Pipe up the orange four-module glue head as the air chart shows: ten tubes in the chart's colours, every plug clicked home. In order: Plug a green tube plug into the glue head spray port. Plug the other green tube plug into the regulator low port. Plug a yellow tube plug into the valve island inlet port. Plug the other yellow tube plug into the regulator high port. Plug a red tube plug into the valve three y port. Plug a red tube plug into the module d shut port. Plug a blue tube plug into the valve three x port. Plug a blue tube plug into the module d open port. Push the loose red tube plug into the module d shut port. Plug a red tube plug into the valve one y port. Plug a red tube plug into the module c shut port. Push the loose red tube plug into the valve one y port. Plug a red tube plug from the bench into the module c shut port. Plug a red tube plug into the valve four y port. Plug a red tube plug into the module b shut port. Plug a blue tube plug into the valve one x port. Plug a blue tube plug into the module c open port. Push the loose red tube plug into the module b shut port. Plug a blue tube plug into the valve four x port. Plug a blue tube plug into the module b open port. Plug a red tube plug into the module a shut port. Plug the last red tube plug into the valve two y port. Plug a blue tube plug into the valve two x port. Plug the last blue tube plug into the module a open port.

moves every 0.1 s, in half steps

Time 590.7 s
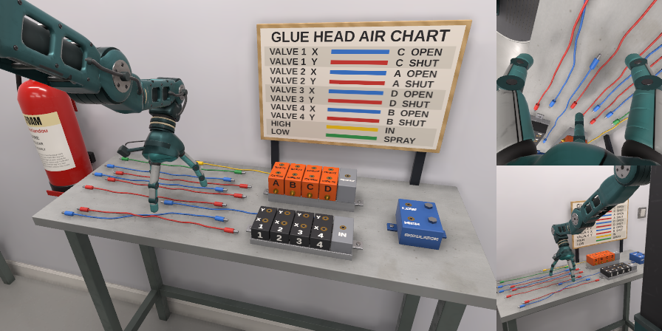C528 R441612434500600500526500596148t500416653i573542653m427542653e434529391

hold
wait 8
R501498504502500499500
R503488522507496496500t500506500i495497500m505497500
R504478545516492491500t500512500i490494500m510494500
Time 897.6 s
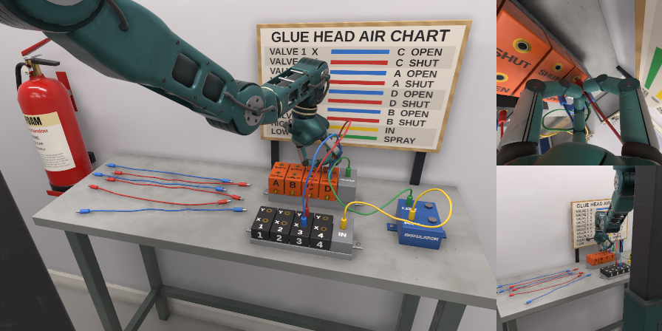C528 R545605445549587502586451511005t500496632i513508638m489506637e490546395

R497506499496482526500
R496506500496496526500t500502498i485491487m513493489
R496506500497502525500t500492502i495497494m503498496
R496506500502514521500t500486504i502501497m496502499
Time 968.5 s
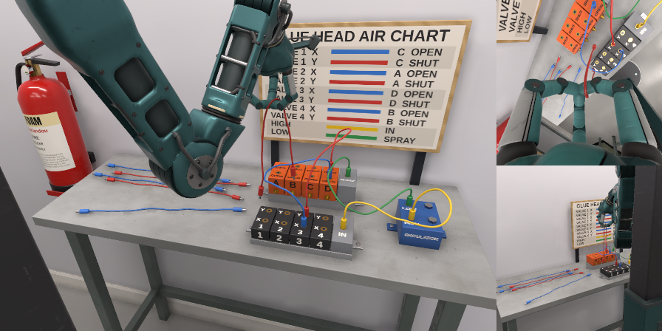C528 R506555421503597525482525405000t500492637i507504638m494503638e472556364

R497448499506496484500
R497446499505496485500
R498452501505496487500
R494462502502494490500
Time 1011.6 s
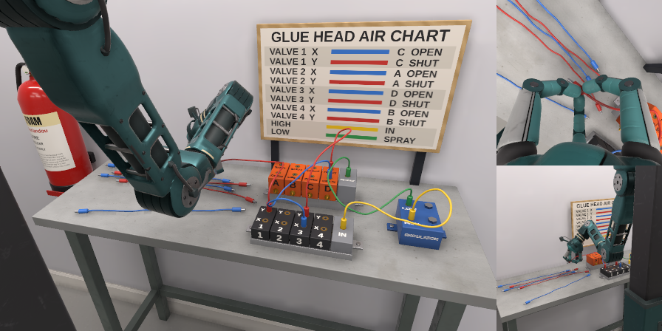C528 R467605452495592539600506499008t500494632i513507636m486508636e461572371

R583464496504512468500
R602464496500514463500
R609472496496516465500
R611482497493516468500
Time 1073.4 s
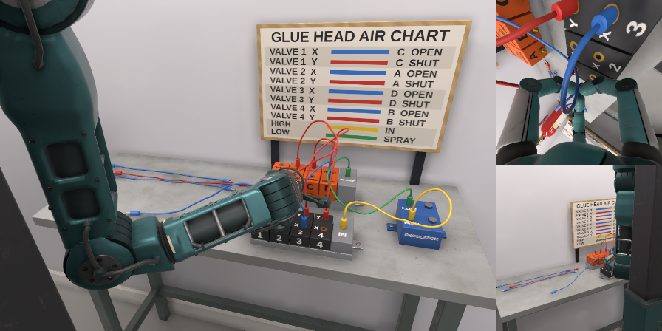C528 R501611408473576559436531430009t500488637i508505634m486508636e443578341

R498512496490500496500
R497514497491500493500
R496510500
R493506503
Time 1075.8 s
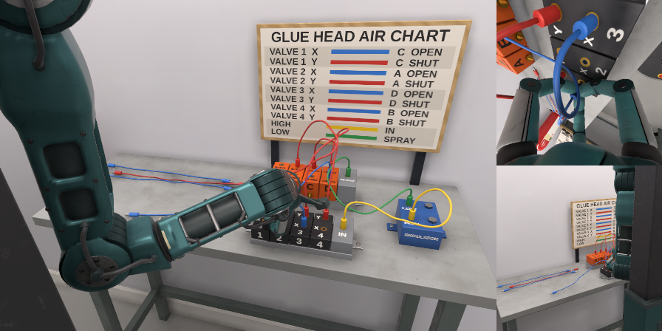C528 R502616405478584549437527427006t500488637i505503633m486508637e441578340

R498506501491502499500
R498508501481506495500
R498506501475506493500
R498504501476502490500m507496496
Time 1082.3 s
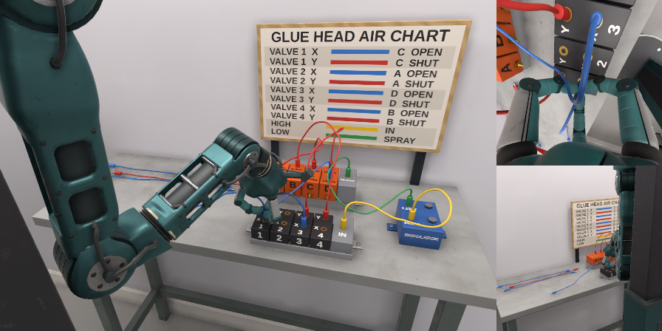C528 R501614406503598521443518420008t500488636i510506636m489506636e442578337

R499514503t500510493i486492488m514492489
R499516503t500511492i484491487m515491487
R499520503t500512492i483490486m516491487
R499522503
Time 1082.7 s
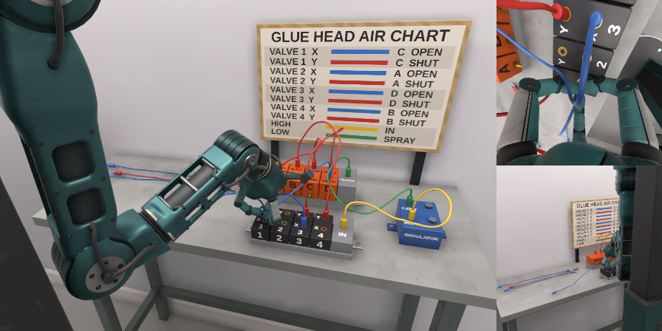C528 R501615405503598521443519420008t500488635i510506635m489506635e442578337

R499524503
R499528503
R499528503
R497526503
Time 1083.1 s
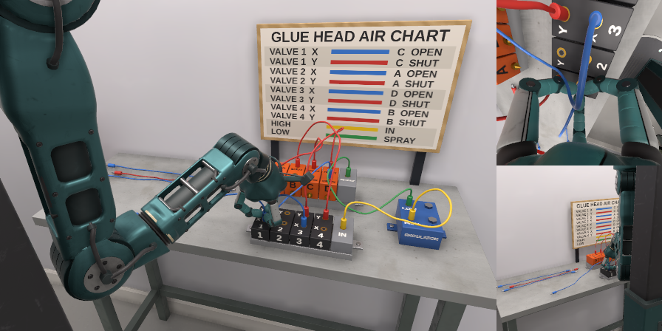C528 R501616406503598521443519420008t500488635i510506635m489507635e441578337

hold
R497526503
hold
hold
R498514501t500514491i481489486m519489485
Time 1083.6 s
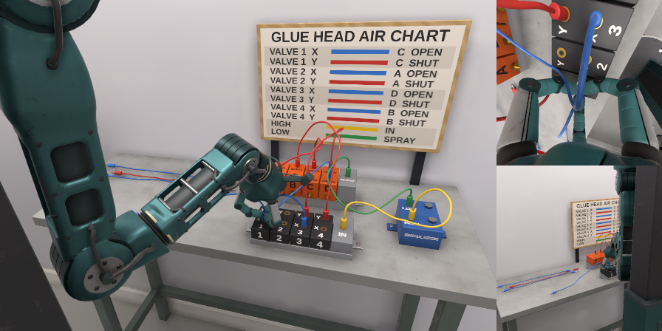C528 R501616406503598521443519420008t500488635i510506634m489507635e441578337

R498504501t500515490i480488484m521488483
R498502501t500510493i486492489m515491488
Rt500499498i498499497m503498496
Rt500491501i507504501m494504500
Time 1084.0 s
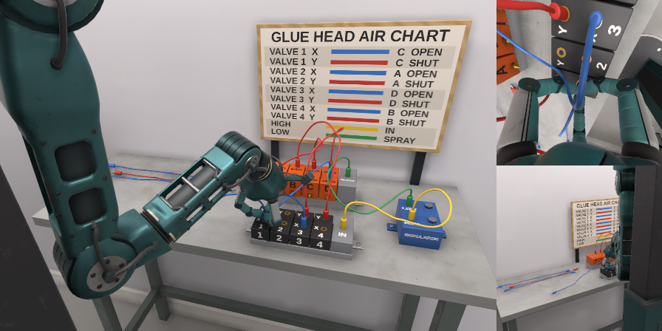C528 R501616406502598520443518420009t500487635i510506635m489506635e442578337

Rt500490502i509505502m492505501
Rt500491502i510506502m491505502
Rt500496501i505503501m495503501
Rt500499500i501501500m499501500
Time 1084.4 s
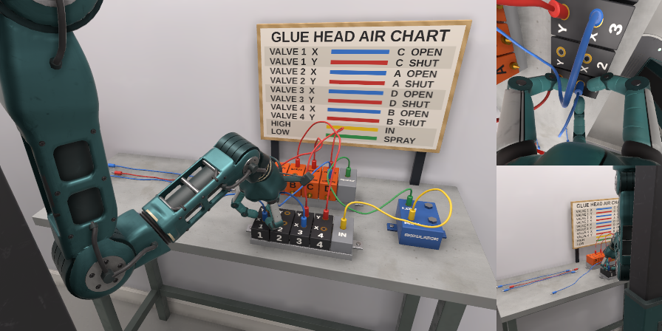C528 R501616406502598520443518420028t500478636i519511636m481511636e441578337

R500498500t500498500i501501500m499501500
R500492500t500493500i506503500m494503500
R500484500t500488503i511506504m489506504
R499476498499500498500t500487508i515508511m485508511
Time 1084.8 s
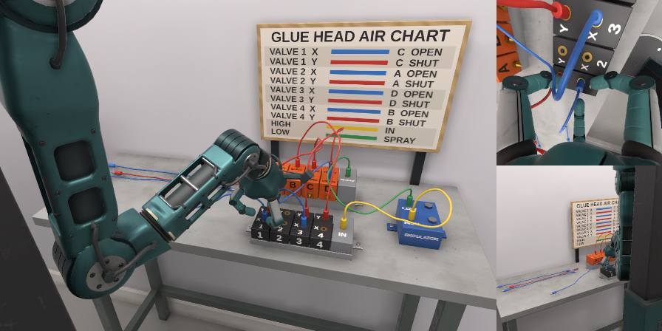C528 R501614406502598520443518420044t500469638i526515638m474515638e442578337

R498472494499498498500t500484515i515509515m485508515
R497468493499496498500t500489513i510506512m490506512
R499464492
R500460494497498497500
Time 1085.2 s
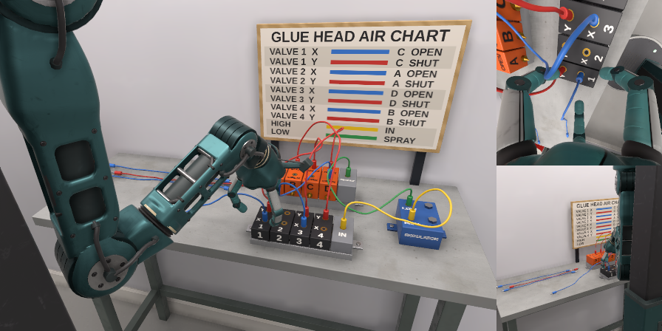C528 R500607404503598520445519419072t500456653i539522652m461522652e442578337

R498460494497496497500
R498460494
R500464494499496498500
R500476496
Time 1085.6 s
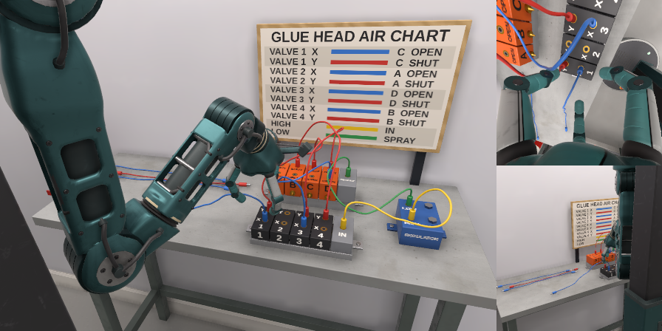C528 R500599403505598519448519417072t500456653i538522652m461522652e444578339

hold
hold
hold
R496490495
R492476490499498498500
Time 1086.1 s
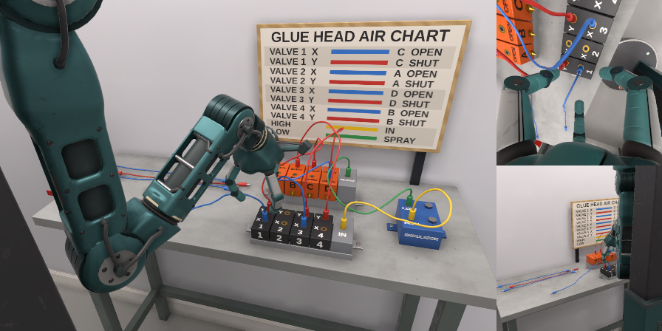C528 R500598402505598519448518417072t500456653i538522652m461522652e444578340

R488462488498496496500
R486456486498496496500
R484450487496494495500
R487462495496492495500
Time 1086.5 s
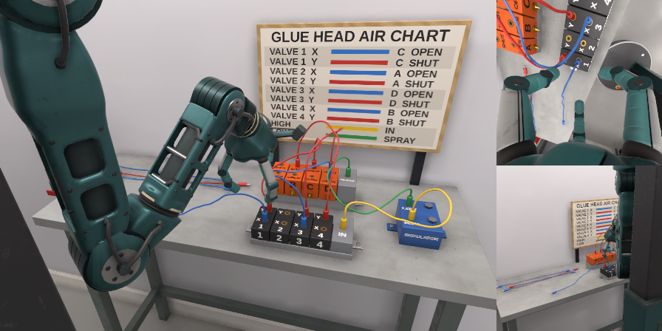C528 R497589400507598518451519415072t500456653i538522652m461522652e446578341

R493482499
hold
hold
hold
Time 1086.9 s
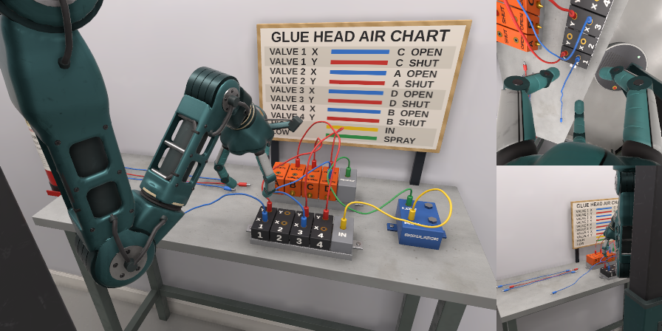C528 R496587399508598517453519414072t500456653i538522652m461522652e447578342

R489498505496486502500
R474496511493470503500
R456496520488450503500
R442498527486434504500t500502496i497499496m502499497
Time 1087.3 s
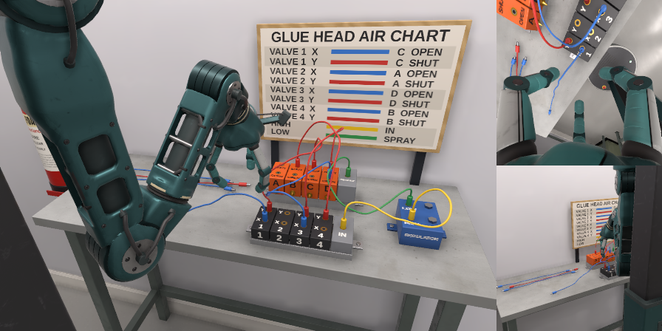C528 R489586402503599512477512403072t500456653i538522652m461522652e450578344

R426498531489426505500t500507491i493496489m507496490
R417500535492424506500t500511486i490494484m510494484
R405506538495424509500t500511488i490494488m510494487
R399508542498426510500t500509492i491495493m509495492
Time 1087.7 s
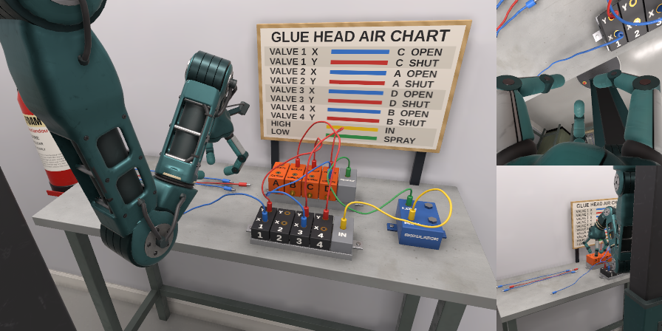C528 R471587409495600505530507405046t500468638i527516637m473516637e453578350

R394512542503428512500t500506497i491495498m509495498
R395518544505430513500i495497500m505497500
R396526541509432516500t500503499i496498500m504498500
R398530541510434518500t500505500i496498500m504498500
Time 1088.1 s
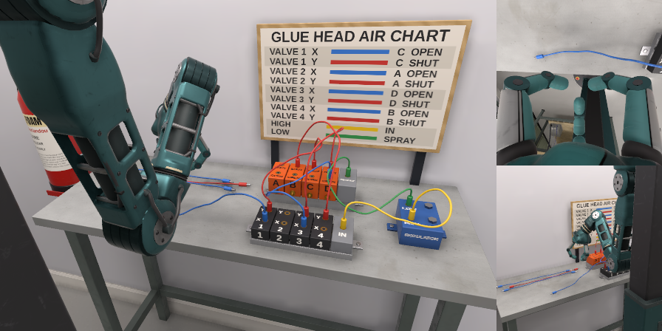C528 R450591418485599503571514431032t500474636i520512637m479512637e453577354

R400540540513438521500t500504500i499500500m501499500
R404550540516440522500t500505498i494497497m506497497
R413564534517442525500t500501500i499499500m501499500
R422576531518444527500t500501499i497498498m503498498
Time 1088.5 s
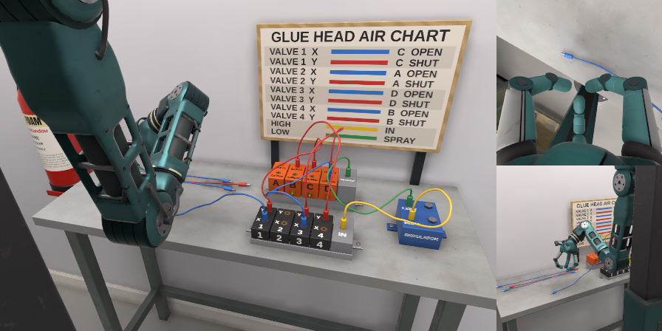C528 R432600424471596503589528464023t500478635i517510635m483510635e451577357

R432588524519450529500t500507496i490494494m510494494
R444594517516458528500t500501500i499500500m501500500
R463582509510474520500t500505498i494497497m506497497
R478560505506488508500t500497503i506504504m494504504
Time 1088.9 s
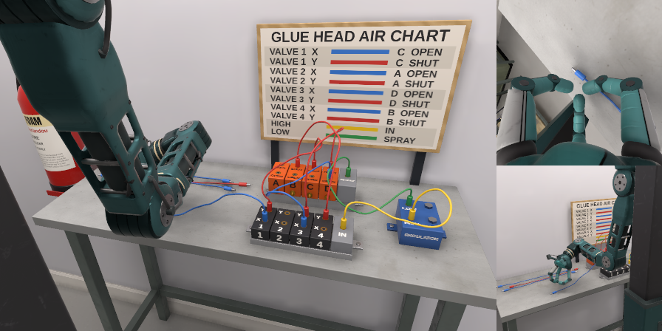C528 R419619428453588501588547496014t500482634i512507633m488507633e451576361

R491532499
R497512499
Rt500499501
hold
R500502500t500501500
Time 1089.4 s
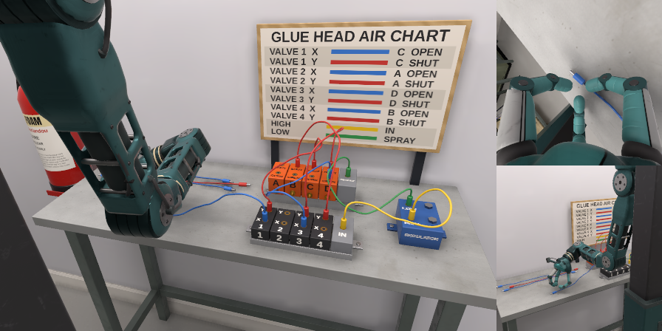C528 R419622428453588502588547497024t500479636i517510636m483510636e451576362

R494514500501506502500t500504499i497498499m503498499
R487526499501512502500t500502500i499499500m501499500
R484530498t500503499i497498499m503498499
R487524501t500499501i500500501m500500501
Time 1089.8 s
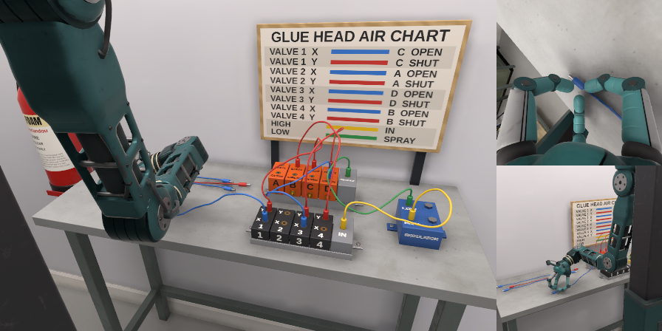C528 R416626428453588504588548492019t500482636i516509636m484509636e450577359

R490520502
R494516502t500501501i499499501m501499501
R498512501t500505500i496498500m504498500
R500512500
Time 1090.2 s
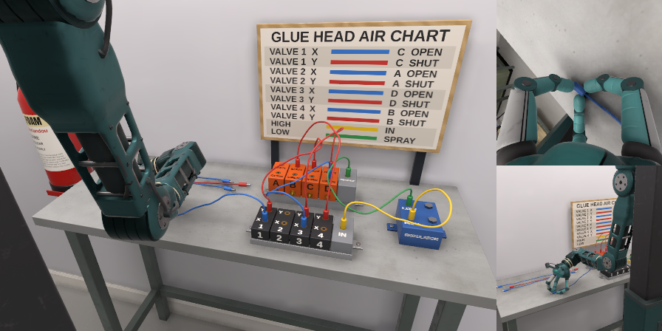C528 R415629429453588505588548492017t500483637i514508636m485508636e450576360

Rt500505500i496498500m504498500
Ri496498500m499500500
Ri501500500
Rt500504501
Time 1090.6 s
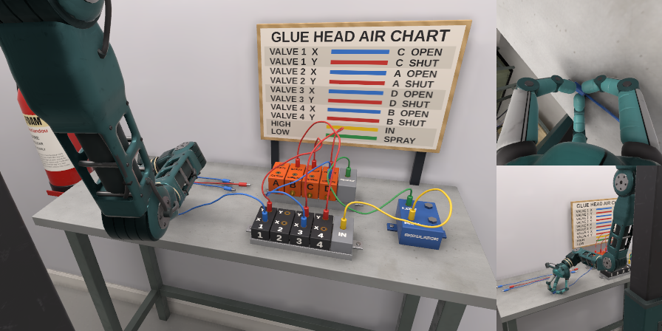C528 R415629429452588505587548493012t500486636i512507637m486508636e450576360

hold
hold
Rt500503501
R502514499t500503501
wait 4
Rt500500499i497498498m502499498
Rt500503498i493496496m506496496
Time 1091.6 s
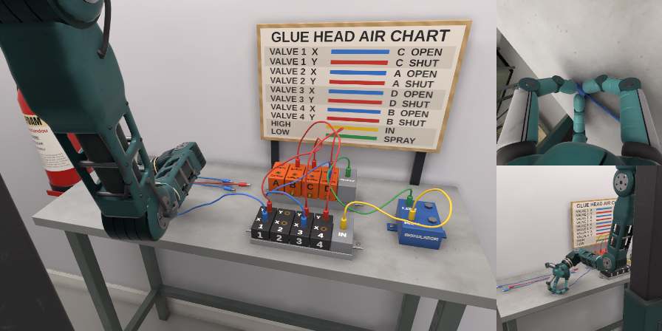C528 R415629429452588505587548493013t500487636i513507636m486508636e450576360

Rt500506496i490494493m510494493
hold
R502510499
R502498499i491495493
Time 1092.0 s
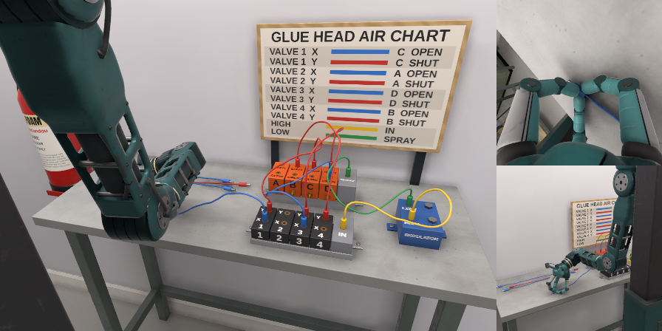C528 R415629429453588504588548492008t500491632i511507636m487508635e450576360

R502484499
R504462500509500501500t500501501
R508442499518502497500
R524422496526504480500
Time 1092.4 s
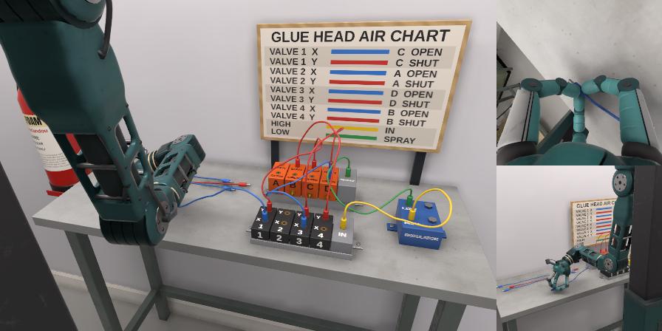C528 R416622429454588510588547494007t500492631i511507636m487508636e450577356

R542408497529504462500
R562412502526508454500
R577424507520516455500
R590438508513520458500
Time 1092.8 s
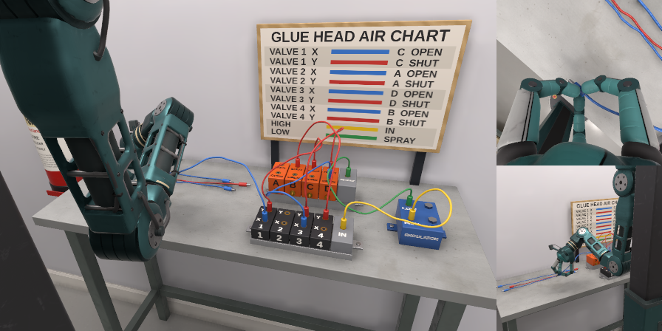C528 R429605429482594529598520495007t500492632i511507636m487508636e449578351

R598448507509524459500
R603460509505526461500
R605468508500526463500
R610476510496528465500
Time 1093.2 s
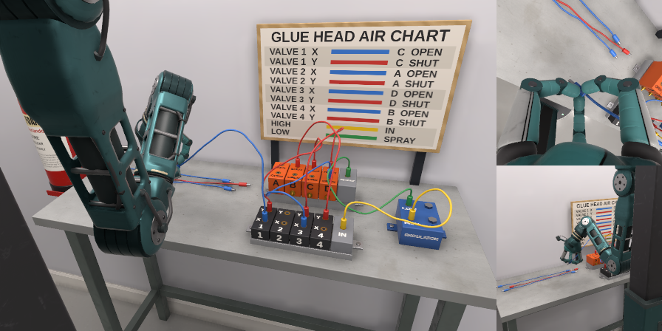C528 R450596431513593534597494478007t500492632i511507636m487508636e450577354

R611484512495528467500m510495493
R611490512491528469500
R613494511489528470500m510495493
R613498511487530469500i490495493m510495493
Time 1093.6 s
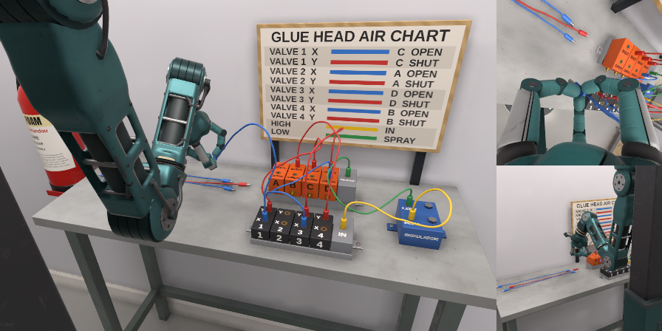C528 R474593433539589524587472460007t500492632i511507636m487507636e453576361

R614502513483530470500m510495493
R614508513479528472500m510495493
R614512513478526474500m510495493
R614516513479524481500m510495492
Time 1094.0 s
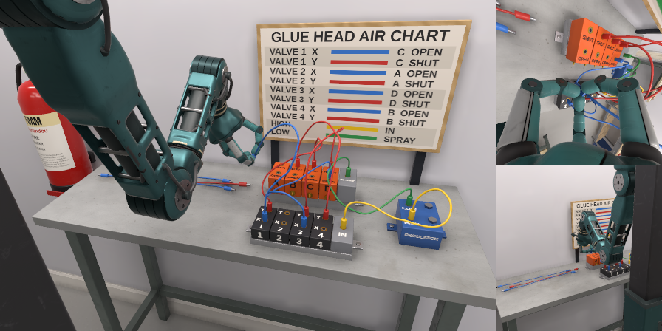C528 R498594434558581502570451449007t500492632i511507636m487507636e458573371

R614518513480522489500i490495492m510495492
R614524513480520500500i490495492m510495492
R612528514481518506500i490495492m510495492
R603532513477514512500i490495492m510495492
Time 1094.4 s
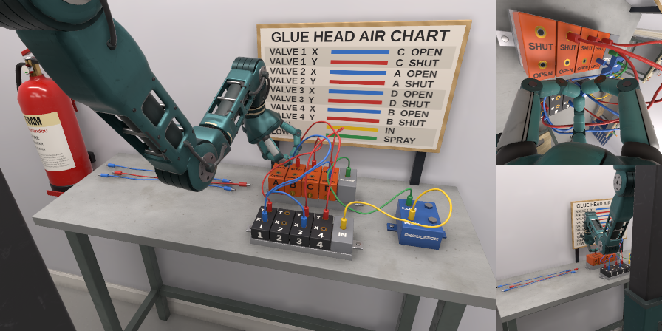C528 R522598436559578481561441447007t500492632i511507636m487507636e469565383

R587532511474510515500i490495492m510495492
R556524509476506515500i490495492m510495492
R528512504483502511500t500502500i490494492m510494493
R507504501492500506500
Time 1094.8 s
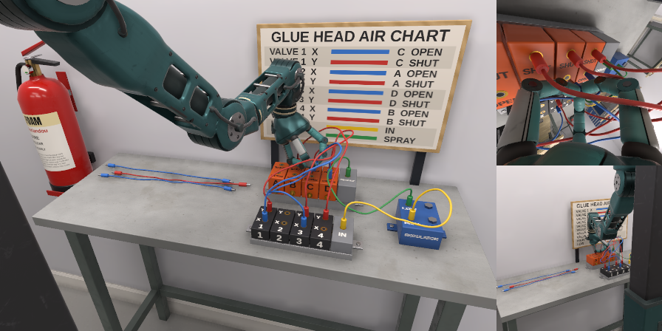C528 R534603438550579465564439454007t500492632i511507636m487507636e481552394

hold
R500500500
Rt500502500i489494492
hold
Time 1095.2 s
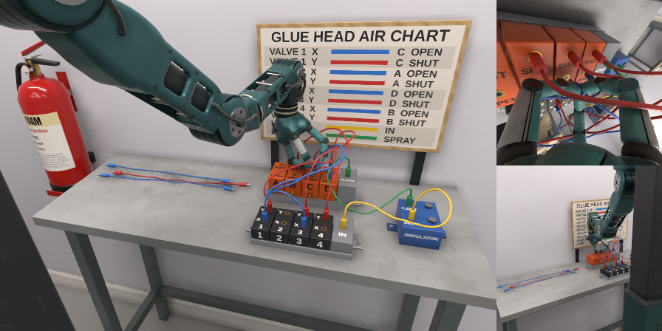C528 R534603437550579464564439454006t500493631i511507637m487507636e482551395

Rm511494493
hold
Rm511494492
R498504501496496502500t500502501
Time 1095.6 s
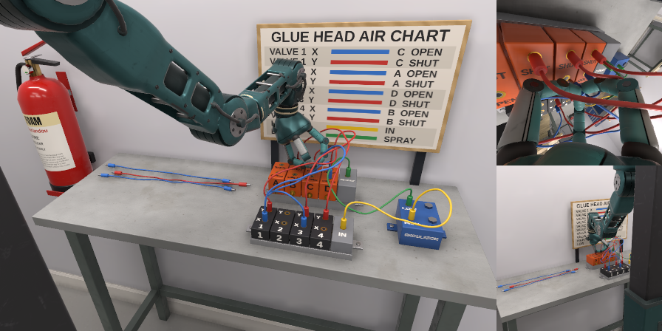C528 R534603438550579464564439454006t500494631i511507637m487507637e481552395

R494510502491490499500i488493491
R496512500491490499500
R498510496m511493492
R501506493
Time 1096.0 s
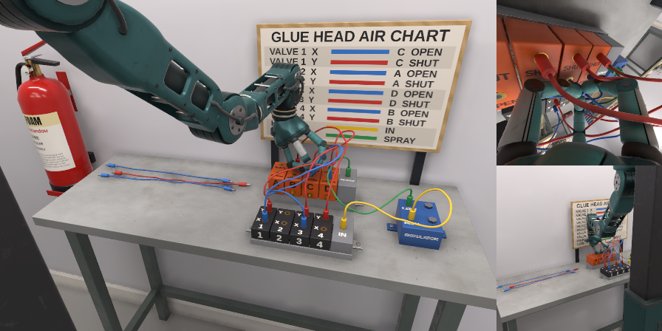C528 R534605437552577463567437461005t500495631i511506637m487507637e481551396

R502506490
R502506490
R501506493498500501500
R500506496
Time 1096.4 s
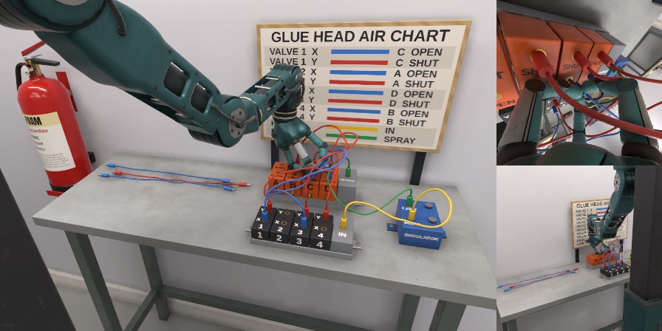C528 R534606436552577463567437461004t500496630i511507638m488507637e481552395

R499506498
R498506501
R494504507t500500502i487493490m512493491
R491502510501500502500
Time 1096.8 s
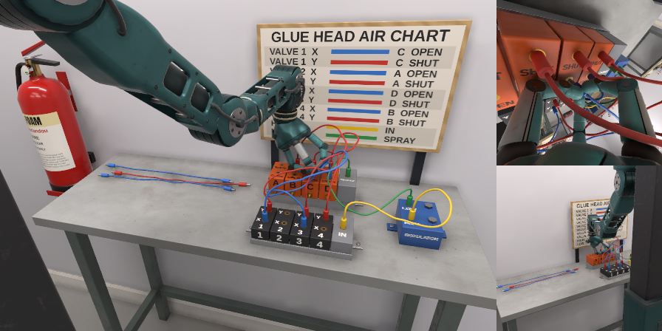C528 R535606436552577463567436461004t500497630i511507638m488507637e481552395

R489504511504500505500
R489504511506500508500
R489506509506498508500
R489508509506498510500
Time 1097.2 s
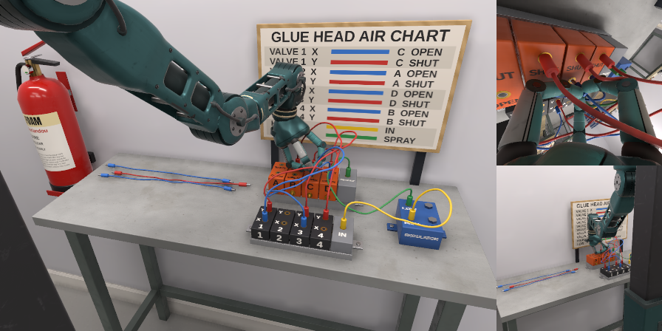C528 R533606438549580465569440459004t500497630i512507638m488507637e481551395

R488508507507500512500
R492506506
R495506504502500506500
hold
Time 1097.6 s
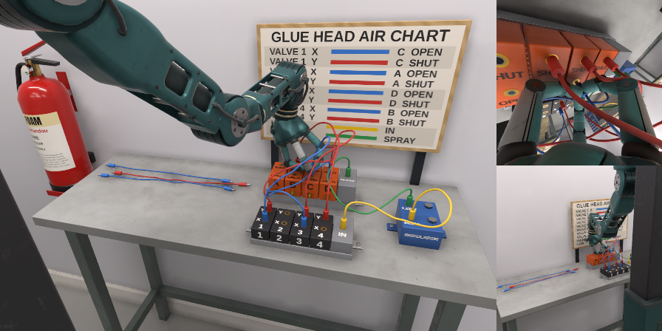C528 R532606439544584468572446457004t500496631i512507638m487507638e482551395

hold
hold
hold
R496506502509508505500
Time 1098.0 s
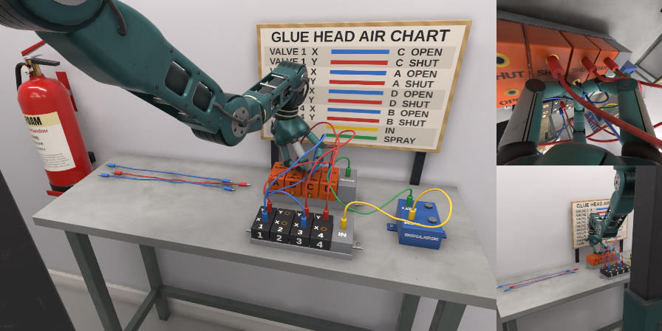C528 R532606439544584468572446457005t500496631i512507638m487507638e482551394

R498506501518514512500
R500506500520512518500
R500508500517506519500
R498508501515502520500
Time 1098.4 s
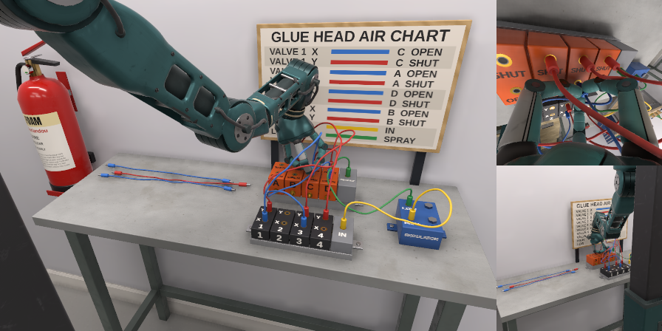C528 R532607439533591476573459445005t500495631i512507638m487507638e485553391

R499506503513500521500
R499506503508498514500
hold
R496506502501500502500
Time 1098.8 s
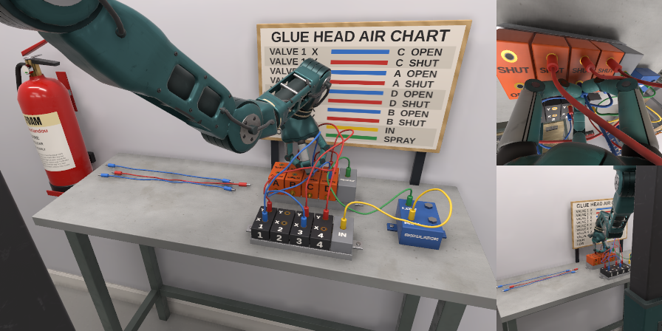C528 R531607439525595482577469444006t500495633i512507638m487507638e488552389

hold
Rt500503499
hold
R498506501
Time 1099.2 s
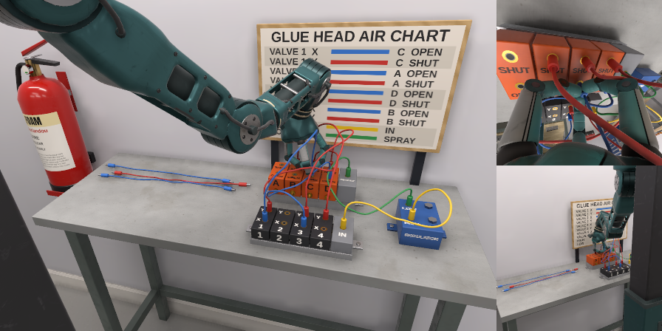C528 R531607439525595482576469443006t500495633i512507638m487507638e488552389

hold
hold
R501500502500500500500
hold
hold
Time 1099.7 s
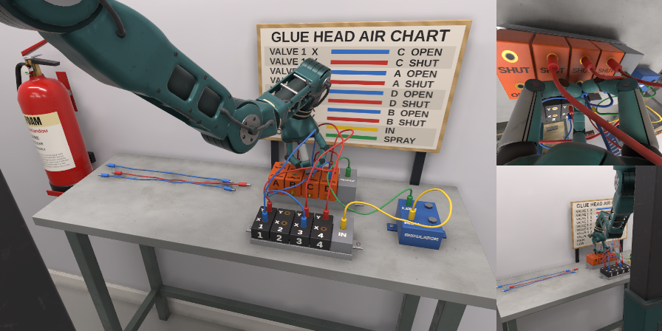C528 R531607439525595482576469443006t500495633i512507638m487507638e488552389

hold
hold
R500500500
hold
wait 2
